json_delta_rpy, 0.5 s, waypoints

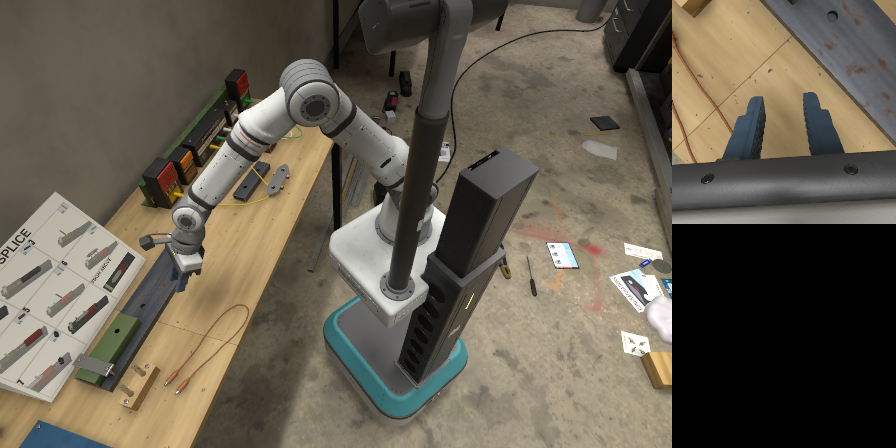R 254 597 133, 2 45 -89, 100 -4 1, 30. Base. Camera -406 578 985, 51 -37 -77, -60 -80 -2

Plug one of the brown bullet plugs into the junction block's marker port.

{"arm": {"position": {"x": -136.0, "y": 83.9, "z": -42.8}, "rotation": {"roll": 0.1, "pitch": 0.1, "yaw": 21.2}}, "base": {"forward": 0.1, "left": 0.0, "turn_left": 0.0}}
